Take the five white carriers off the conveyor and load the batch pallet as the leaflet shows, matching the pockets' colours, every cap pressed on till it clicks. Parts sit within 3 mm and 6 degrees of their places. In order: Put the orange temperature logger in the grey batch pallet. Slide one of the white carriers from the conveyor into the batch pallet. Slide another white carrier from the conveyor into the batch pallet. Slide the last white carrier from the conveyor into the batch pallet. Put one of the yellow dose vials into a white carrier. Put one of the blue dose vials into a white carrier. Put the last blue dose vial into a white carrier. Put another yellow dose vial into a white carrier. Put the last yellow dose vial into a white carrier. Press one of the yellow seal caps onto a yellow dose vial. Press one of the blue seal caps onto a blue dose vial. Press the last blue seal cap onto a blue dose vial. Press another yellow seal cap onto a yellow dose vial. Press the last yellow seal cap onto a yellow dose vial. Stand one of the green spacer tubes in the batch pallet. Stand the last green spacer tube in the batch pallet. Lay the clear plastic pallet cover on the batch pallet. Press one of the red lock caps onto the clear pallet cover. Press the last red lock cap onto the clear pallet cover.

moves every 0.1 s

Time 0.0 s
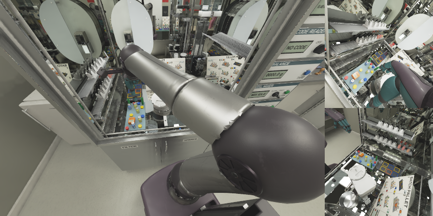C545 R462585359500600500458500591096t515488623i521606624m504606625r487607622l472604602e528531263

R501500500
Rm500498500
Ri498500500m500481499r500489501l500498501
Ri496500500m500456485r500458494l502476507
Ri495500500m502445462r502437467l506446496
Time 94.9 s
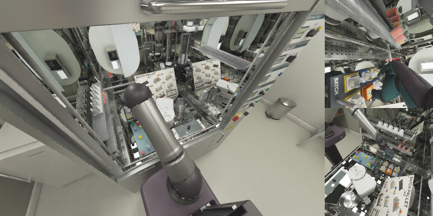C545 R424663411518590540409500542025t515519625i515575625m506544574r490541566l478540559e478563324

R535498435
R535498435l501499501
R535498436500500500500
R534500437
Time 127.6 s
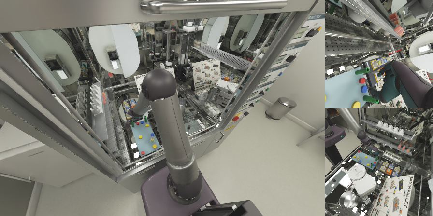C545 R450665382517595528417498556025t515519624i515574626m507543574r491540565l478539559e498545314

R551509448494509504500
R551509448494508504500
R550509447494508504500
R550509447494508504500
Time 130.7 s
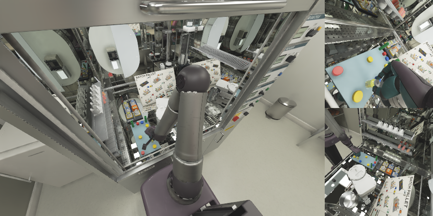C545 R480680349512598512430500571009t515528625i516560627m507543574r490540566l478539559e523545321

Rt501509498i502489496m500500497r500500497l501501498
Rt501512497i502488496
R501499500t501512497m500500497r500500497l501501497
R502493500t501512497i501488496m500500497r500500497
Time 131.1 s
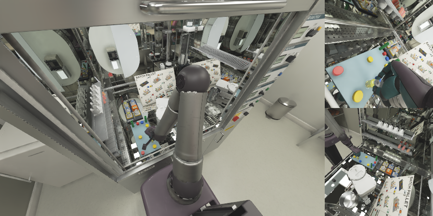C545 R480680349512598512430500571008t515528624i516559626m507543571r490540563l479540557e523545321

R501484501m500500497l500500498
R498470506m500500497r500500497l500500498
R494458515
R485456529m500500497r500501497l500501498
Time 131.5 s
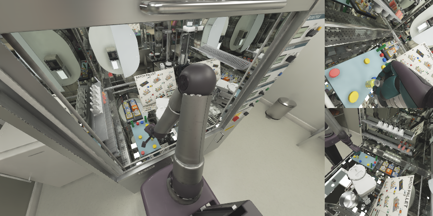C545 R480673351512598512429500571008t515528624i516559626m507543568r490540560l479540554e523540311

R477462542
R470473552m500500497r500501497l500501498
R466482559
R464489561
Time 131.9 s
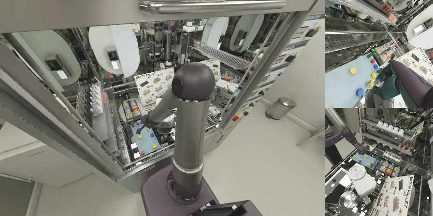C545 R471663366512599512430500571008t515528624i516559626m507544564r490541557l478541552e517537306

R464492562m500501498r500501499l500501499
R464493562
R464493562
R464493562
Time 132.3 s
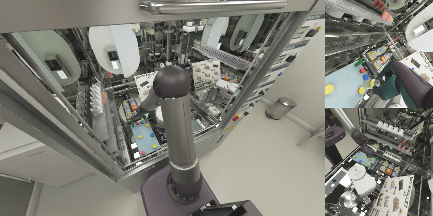C545 R460661385512599511430501571008t515528624i516559626m507545563r490542556l478542551e505542313

R464494562
R464495561
R465497560
R467503556
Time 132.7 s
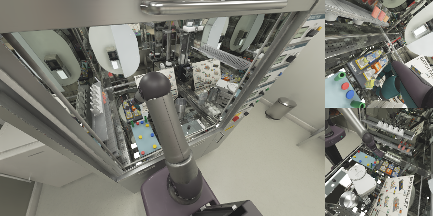C545 R448660405513599511429501571008t515528624i516559626m507545563r490542556l478542551e493551320

R471509549
R480515535
R489517520
R496513509
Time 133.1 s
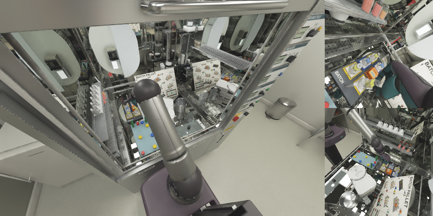C545 R441664418513599512429501571008t515528624i516559626m507545563r490542556l478542551e486561328

R500507503
hold
hold
hold
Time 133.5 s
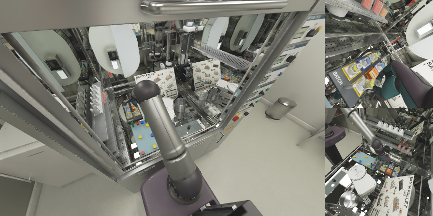C545 R440666419512598512429500571008t515528624i516559626m507545563r490542556l478542551e485563329

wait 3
R501499499
hold
hold
R499500500499499500500
R498501500498499499500
R498503500
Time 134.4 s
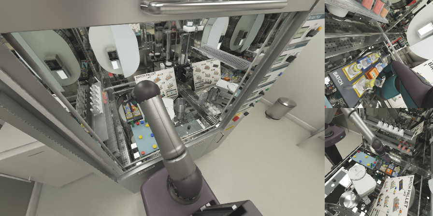C545 R440666419513599511429501570008t515528624i516559626m507545563r490542556l478542551e485563330

R499504500
R501505500
R501506500
R501507499
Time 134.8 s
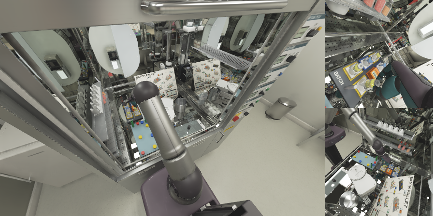C545 R439668419513599510429502570008t515528624i516559626m507545563r490542556l478542551e484565330

R501507499
hold
hold
hold
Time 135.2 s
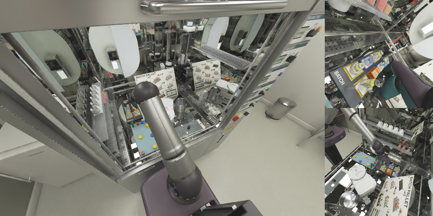C545 R439670419513599510429502570008t515528624i516559626m507545563r490542556l478542551e484566331

hold
R501506500
R501512500
R501515500
R501514499
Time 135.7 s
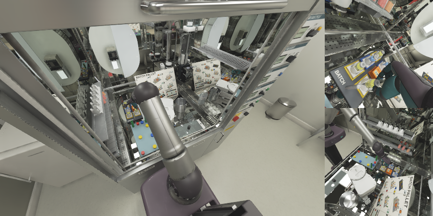C545 R439673419513599510429502570008t515528624i516559626m507545563r490542556l478542551e484567332

R501510499
R501507499
hold
hold
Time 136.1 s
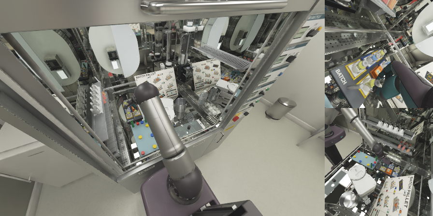C545 R439676419513599510429502570008t515528624i516559626m507545563r490542556l478542551e484569333

hold
Rt501509498i501492498r500501500
R501499499t500503499i500497499
Rt500499500i500501500r500499500
R501497499t500497500i500503500r500499500
R502491499t500495500i499505500
R502482499t500484500i499520499m500499505r500499504l501498502
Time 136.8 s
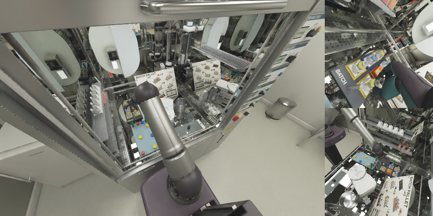C545 R439675419513599510429502570013t515525624i515562626m507545563r490542556l478542551e484568333

R502467496t500488500i499517499l500499503
R504455490501499500500t500494500i500511500m499499508r500499507l500499504e502474477
R508456473503496499500t500501500m499500506l500499503
R513467455505493497500m500500506r500500504l501498504
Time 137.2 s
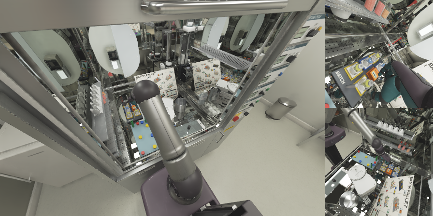C545 R440664416513598512428501569031t515515624i515578626m506543571r490540563l478540555e486561327

R516486441506491496500l501499504
R518502434507490496500m500500502r500500502l501499503
R520514431507489495500
R520520430507489495500l500500501
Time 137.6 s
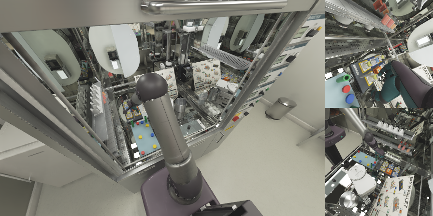C545 R445662398516597521421500562029t515516624i515578626m506543574r490540565l479539559e493549318

R520522430507489495500
R520522429507489495500
R520523430507489495500
R519524431507489496500
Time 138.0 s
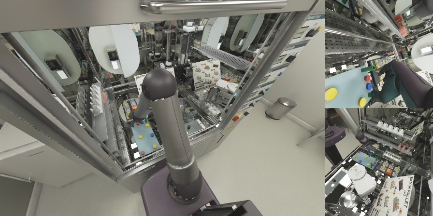C545 R450668379518594529415499553029t515516624i515578626m506543574r490540566l479539560e498545314

R518528436507490496500
R516531444506491497500
R512530460504494497500
R507526476
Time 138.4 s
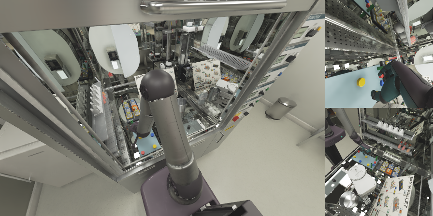C545 R456678359518590539410500543029t515516624i515578626m506543574r490540566l479539560e496546315

R504517489
hold
R502503498
hold
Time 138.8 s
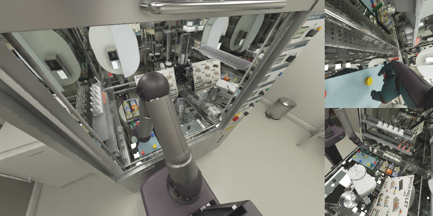C545 R457682356519590540409500542029t515516624i515578626m506543574r490540566l479539560e493549318

hold
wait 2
R500508500t500505500i500494500
R499517500e493516518
R498522500t500505500i500493500e491520521
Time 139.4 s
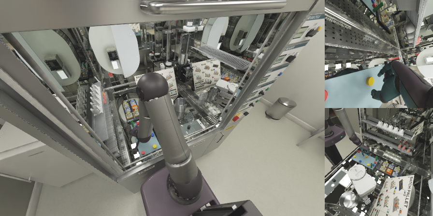C545 R457684356519590539409500542026t515518625i515575626m506543574r490540566l479539560e492551320

R499520500t500504500i500493500e492519520
R500514500t500504500i500493500e494514513
R501509499t500504500i500493500e496509508
Rt500505500i500493500e498505504
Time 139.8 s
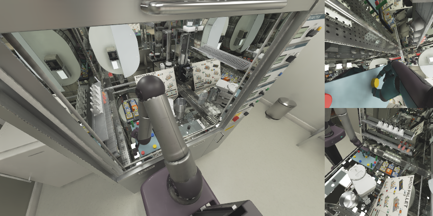C545 R456690356519590539409500542016t515524625i515566626m506543574r490540566l479539560e490556325

Rt500505500i501492500
Rt500504499i501494498
R502500500500499500500t501511497i502487495m500500498r500500498l500500498
Rt502519494i503480492m500500497r500500497l501500497
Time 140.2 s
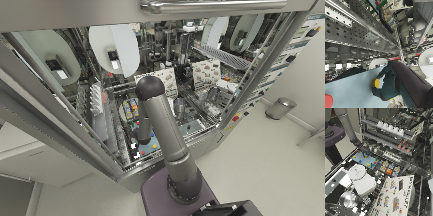C545 R456690356518590540409500542014t515525625i515563626m506543574r490540565l479539559e490556325

R502500499t502521494i503479493
Rt501515496i502486496m500500497r500500497l501501497
R501499499t501509498i502491497m500500497r500500497
R501493499t501510498i502490497m500500497l500500498
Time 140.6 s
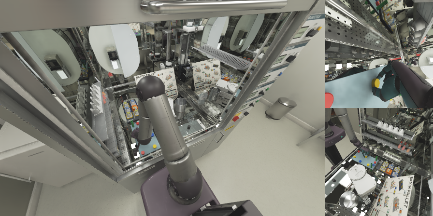C545 R456690356518590540409500542013t515525624i515563626m506544570r490540561l479540555e490556325

R501483500t501509498i502491497m500500497r500500497l500500498
R502465500m500500497l500500498
R501450502m500500497r500501497l500501498
R496440511m500500497l500501498
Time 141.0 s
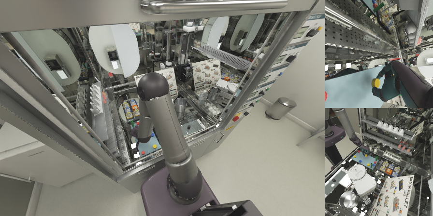C545 R456682356518590540409500541013t515525624i516563625m506544566r491540558l479540553e494549318

R490440523
R481451539t501510498m500501498r499501499l500501499
R473466551
R468480560
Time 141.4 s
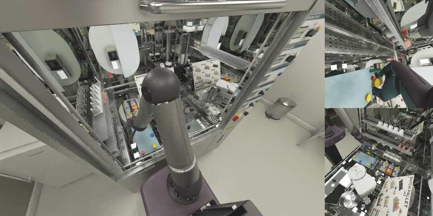C545 R452667364518590540409500542014t515525624i516563625m506544564r490542557l478541552e499541308

R466489564m500501499r500501499l500501499
R465494565t502512497i501489497
R465496565t502514497i501487496r500501499
R464497565t502516496i502485495
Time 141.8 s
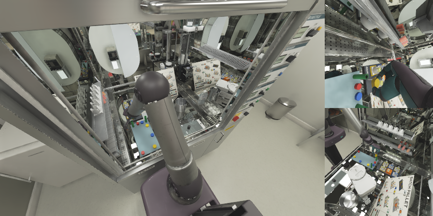C545 R440664387519590539409501542014t516525624i515563625m506545563r490543556l478542551e492547314

R464497566t501518495i502483494
R464497566t501519494i503481493
R465497566t501520494i503480493
R465497565e469545526
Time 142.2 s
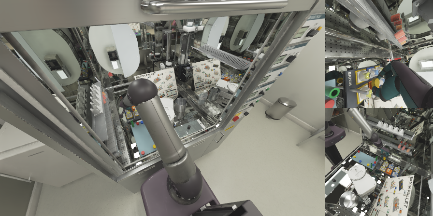C545 R428663407519590539409501542013t516526624i515563625m507545563r490543556l478542551e482558322

R465497565
R464498565501500501500
R465499564
R469505558
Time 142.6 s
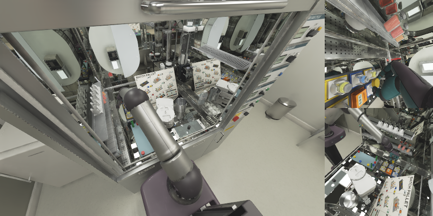C545 R417663428519590539409501542013t516526624i515563625m507545563r490543556l478542551e473575330

R473510551
R480516537
R488519522
R495516510
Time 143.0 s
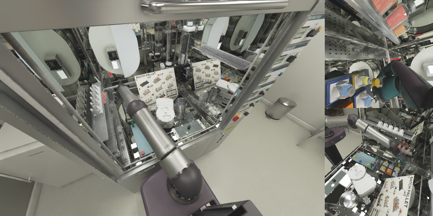C545 R409667442519590539409501542013t516526624i515563625m507545563r490543556l478542551e470597339

Rt501516496i503483495
R501504501t500509498i502489497
Rt500508498i502490497
hold
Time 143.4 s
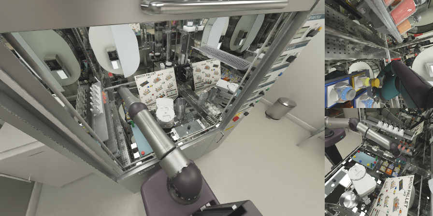C545 R409669443518590540409500542014t516526624i515563626m507545563r490543556l478542551e470601340

Ri501490497
Rt500510498
hold
hold
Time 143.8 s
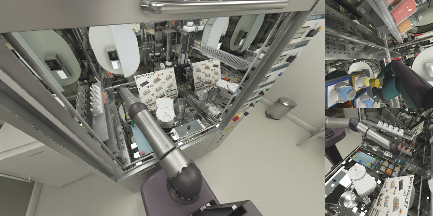C545 R409670443518590540409500542014t515525624i515563625m507545563r490543556l478542551e470601340

hold
hold
R502498499
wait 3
R501499499
R499500499
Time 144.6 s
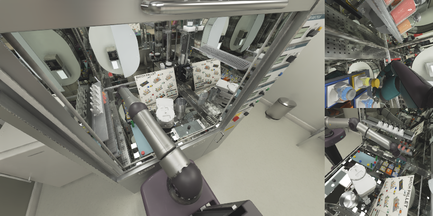C545 R409670443518590540409500542014t515525624i515563625m507545563r490543556l478542551e470600340

R499502499
R500504499
R501506499501500500500
R501507499
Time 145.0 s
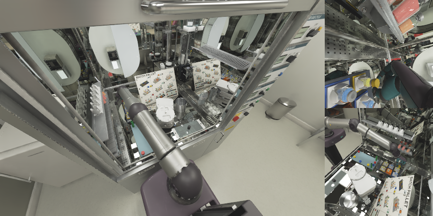C545 R408671443518590540409500542014t515525624i515563625m507545563r490543556l478542551e470602340

R502509499
R502509499
R502509499
R502508499
